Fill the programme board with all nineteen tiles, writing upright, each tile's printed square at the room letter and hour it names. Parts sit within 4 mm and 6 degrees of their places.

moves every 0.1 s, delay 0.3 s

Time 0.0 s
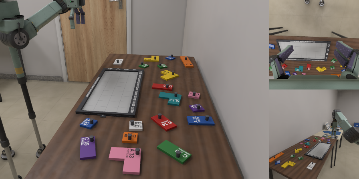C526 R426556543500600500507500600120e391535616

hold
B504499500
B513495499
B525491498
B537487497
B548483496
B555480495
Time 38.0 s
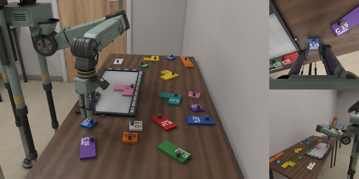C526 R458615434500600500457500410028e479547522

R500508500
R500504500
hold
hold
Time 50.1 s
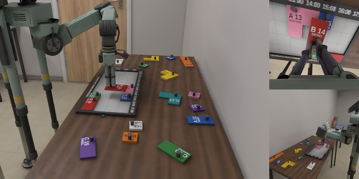C526 R469610495501600499510499400012e456544584

R499500501500499500500
hold
R500500500
hold
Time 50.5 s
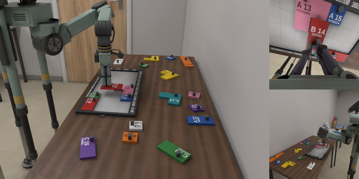C526 R465611499500600500516500401012e451543588

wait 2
R501500501500501500500
R501501502500502500500
R501505502
R501509501500501500500
R500511500
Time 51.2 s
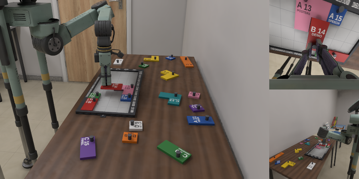C526 R465611499501600500515500401012e451544589

R499512500
R500510500
R500509500
R501506501
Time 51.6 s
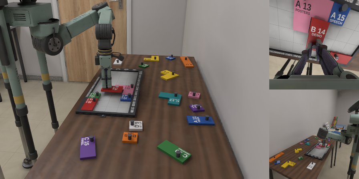C526 R465616500500600500514500401012e452546589

R502504502
hold
R500502500
hold
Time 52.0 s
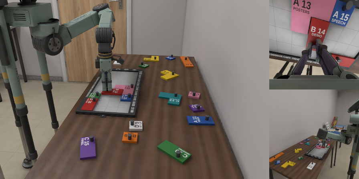C526 R466619500500600500514500401012e452547589

hold
R500500500500500500516
hold
hold
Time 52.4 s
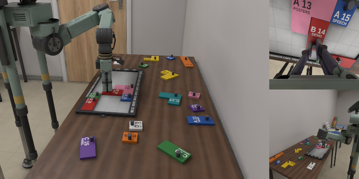C526 R466620500500600500514500401012e452547589

hold
hold
hold
hold
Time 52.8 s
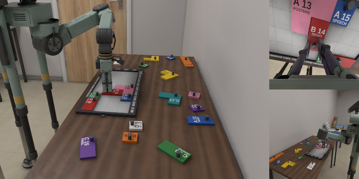C526 R466620500500600500514500401028e452547589

R500495500
R500490500
R500486500
R501484502
R503486508500502500500
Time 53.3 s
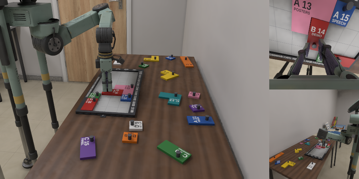C526 R466617500500600500514500401028e452546589

R508489517500504500500
R516493534500507500500
R523496549500510500500e466519532
R525499555500512500500
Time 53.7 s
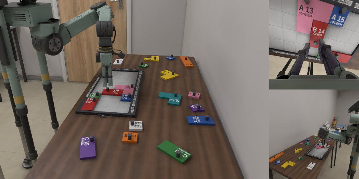C526 R467612503501600500512500401028e449545591

R527500558500513500500
R527501558501513500500
R527501558501512500500
R527501558501512500500
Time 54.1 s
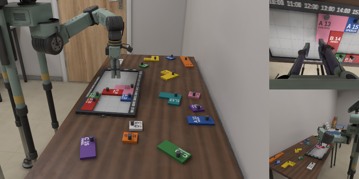C526 R478610527500600499494499400028e432553605

R528500560501513500500
R527500558501513499500
R527501558501512499500
R527502558501512500500
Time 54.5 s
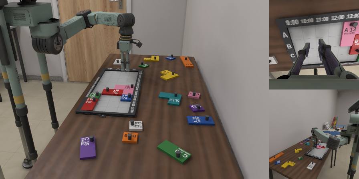C526 R490610553499600499475499403028e421559611

R527504557501513500500
R527505556501512499500
R524506550501511499500
R518506538501509499500e508506498
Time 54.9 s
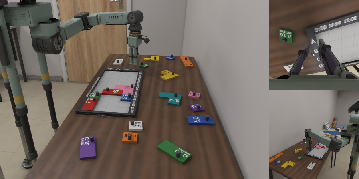C526 R500611575499600499460498408028e418561612

R514505528501506499500e508505498
R509503515501503499500e504504499
R504502506
R502501502
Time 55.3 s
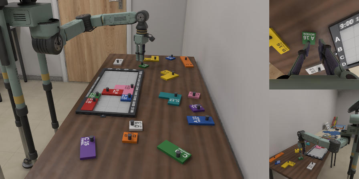C526 R509613596499600499446498416028e421564612

hold
R500500500501501500500
R500500499
R500500499500500500500
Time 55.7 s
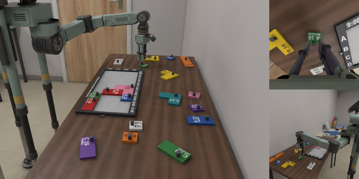C526 R511614598500600499445499416028e422565611

hold
hold
R500505501
R500510503
R500513503
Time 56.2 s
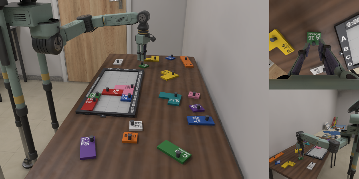C526 R510614597500600500445500417028e422565611

R500513502
R500511500
R500507500
hold
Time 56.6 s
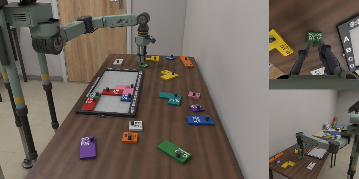C526 R510617598500600500445499417028e422567612

hold
hold
R500500500500500500472
hold
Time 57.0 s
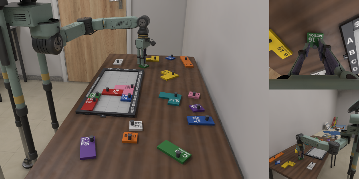C526 R510621598500600500445500417028e422568612

hold
hold
hold
hold
hold
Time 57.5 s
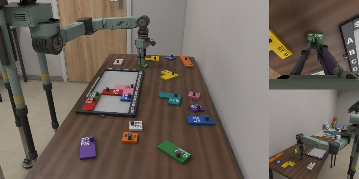C526 R510621598500600500445500417014e422568612

hold
R500496500
R500490500
R500484500
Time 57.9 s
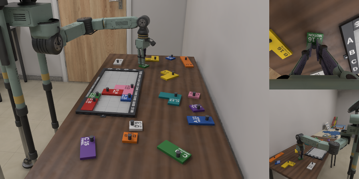C526 R510621598500600500445499417012e422568612

R500479500
R499480496500502500500
R498483490500506500500
R497488479500513500500
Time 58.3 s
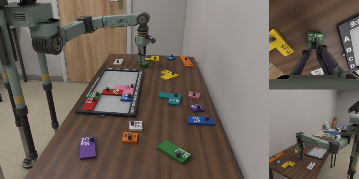C526 R510616598500600500445500417012e422566612

R495492464500521500500
R493495453500527500500
R492498451500529500500
R492500450500530501500
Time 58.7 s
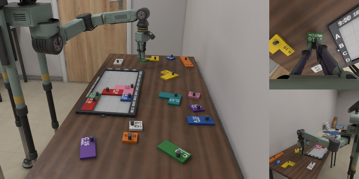C526 R509609592500600500433500425012e422562611

R492501450499529501500
R493500451499528500500
R493500451499529500500e516489491
R492500451499529500500e516485490
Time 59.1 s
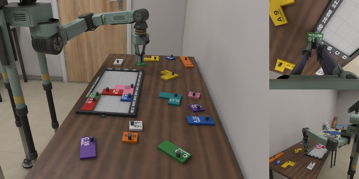C526 R506608570500600501408500461012e425562610

R492500451499529500500e521494488
R492500452500529500500e524502487
R492500450500529500500
R492500450499529500500
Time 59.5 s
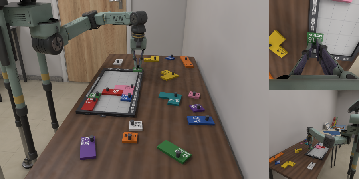C526 R503608548500600500400500505012e433558606

R493500450499529500500
R493500451500529500500
R492500451500530500500
R492500451500529500500
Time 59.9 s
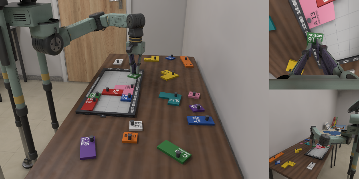C526 R499608526500600500412500548012e444559599

R493500451499528500500
R492501449499530500500
R492502450500530500500
R493503453500528500500
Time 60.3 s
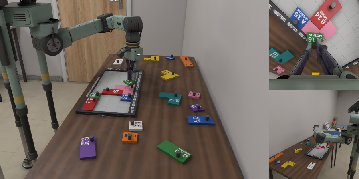C526 R496608504500600501441500581012e457559588

R493504455499526500500
R494504462499523500500
R495504471500517500500
R497503482500511500500
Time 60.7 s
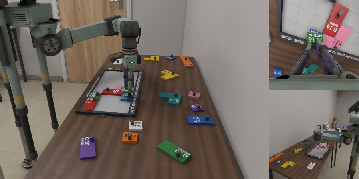C526 R492610481500600500486500599012e472560568

R499502491499505500500
R500500497499502500500
hold
hold
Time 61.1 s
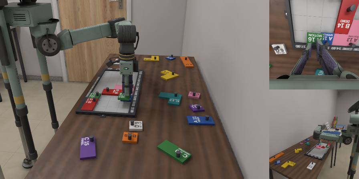C526 R491611472500600501505499600012e475560560

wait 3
R500505499500497500500
R500511499500495500500
R499513500
R500512500
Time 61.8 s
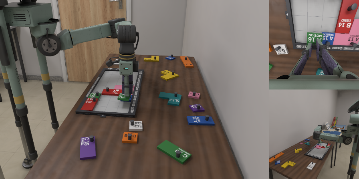C526 R491611471500600500505500600012e476561560

R500510500
R500509500
R501507501
R502504501
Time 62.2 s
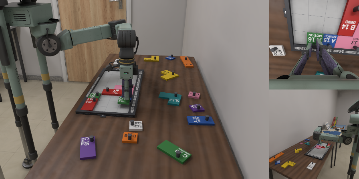C526 R491616471500600500501500600012e476563560

R502502501
R501502500
hold
hold
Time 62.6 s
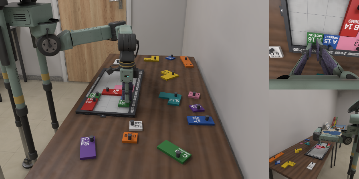C526 R491619471500600500501500600012e476564560

R500500500500500500516
hold
hold
hold
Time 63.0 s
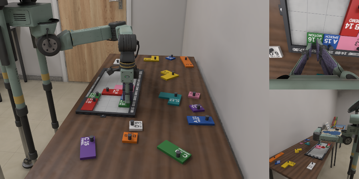C526 R491619471500600500501500600012e476565560

hold
hold
hold
R500496500
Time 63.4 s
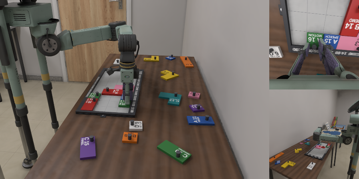C526 R491619471500600500501500600028e476565560

R500491500
R500486500
R500484499
R500486494
R501490486
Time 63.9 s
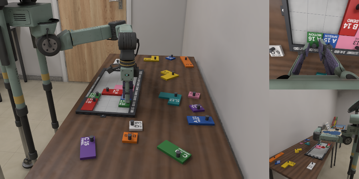C526 R491617472500600500501500600028e476564560

R502494471500501500500
R503496459
R503498452500501500500
R503499452500502500500
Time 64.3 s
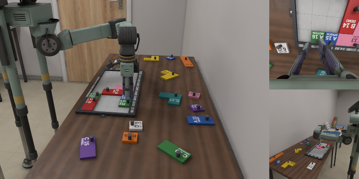C526 R492611467500600500501500600028e477560557

R503500451
R503501451499501499500
R503502451499502499500
R503502451
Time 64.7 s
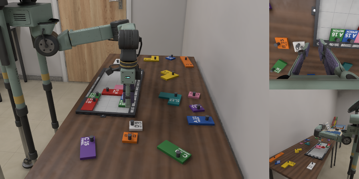C526 R493610446499600501504499600028e481559538

R503504454499501499500
R503506457499501499500
R502506468
R502505477500501499500
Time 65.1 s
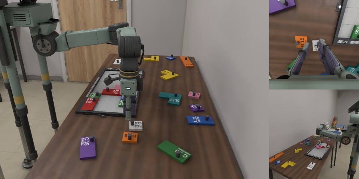C526 R495611422499600500506500600028e481559511

R502503487
R501502494
hold
R500500500499500500500
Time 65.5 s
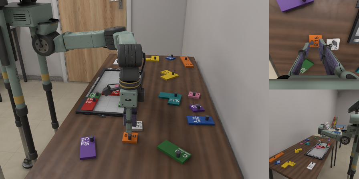C526 R495613412500600501507499600028e478560501

hold
hold
hold
R500505499
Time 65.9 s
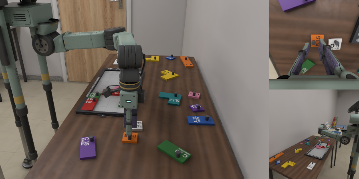C526 R495613411500600500507500600028e478560500

R500510498
R500514498
R499514498
R499511499
R500507500
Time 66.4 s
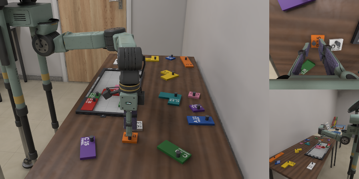C526 R495616411500600500507500600028e478562499

hold
hold
R500500500
hold
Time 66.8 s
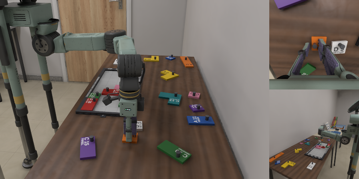C526 R495621411500600500507500600028e478564499

R500500500500500500472
hold
hold
hold
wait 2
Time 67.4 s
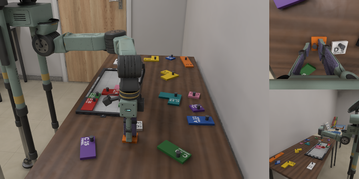C526 R495621411500600500507500600019e478564499

hold
hold
R500499500
R500494500
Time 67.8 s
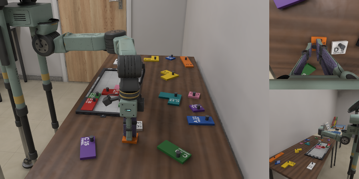C526 R495621411500600500507500600012e478564499

R500487500
R500481500
R500479501
R498481507500496500500
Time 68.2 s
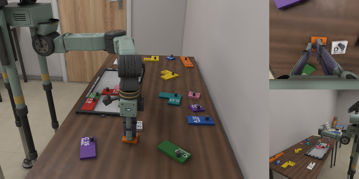C526 R495620411500600500507500600012e478563499

R497485515500491500500
R494490530500482500500e508498531
R491494543500474501500e509497544
R490497550500471501500e507496550
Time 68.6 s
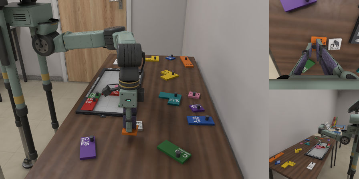C526 R495611412500600500505500600012e478559500

R489500552501469501500
R489500552501469501500
R490500551501469501500
R490500551501469501500
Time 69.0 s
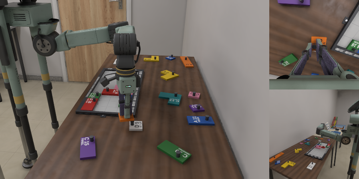C526 R491608431501600499465501594012e481557524

R489500552501469501500
R489501553500469501500
R489502551500470501500
R490504549501470501500
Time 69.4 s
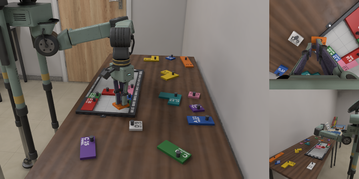C526 R487608451501600500431501572012e480555541

R491505545501473501500
R493504535500479501500
R495503525500485501500
R497502514501491501500
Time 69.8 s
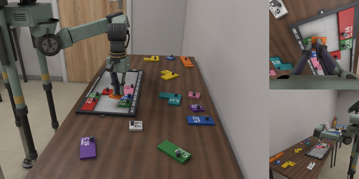C526 R481609476501600500404501529012e470553568

R499501505501496500500
R499501501
hold
hold
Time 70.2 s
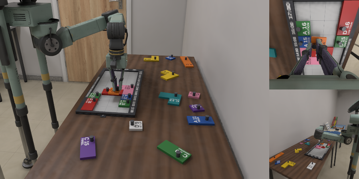C526 R480611485500600500401500510012e466553574

hold
hold
R501501500500498500500
R502502500500496500500
R502505500
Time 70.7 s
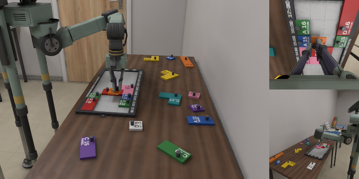C526 R479611485500600500400500509012e466552574

R501509500500498500500
R500511500
R500511500
R500511500
